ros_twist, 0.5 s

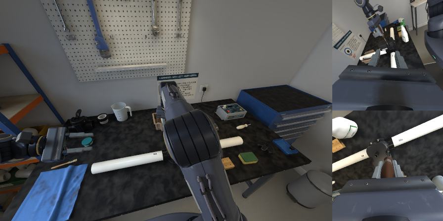R 499 -131 291, -1 0 -100, 31 95 -1, 27. L 404 210 374, 14 -94 -30, -88 3 -48, 42. Base. Camera 57 -18 746, 78 -18 -61, -23 -97 0

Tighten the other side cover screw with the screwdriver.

right_twist: {linear: {x: 0.001, y: -0.002, z: 0.000}, angular: {x: 0.01, y: 0.00, z: 2.19}}
right_gripper: {position: 0.000}
left_twist: {linear: {x: 0.000, y: 0.000, z: 0.000}, angular: {x: 0.00, y: 0.00, z: 0.00}}
left_gripper: {position: 0.042}
cmd_vel: {linear: {x: 0.000, y: 0.000}, angular: {z: 0.000}}
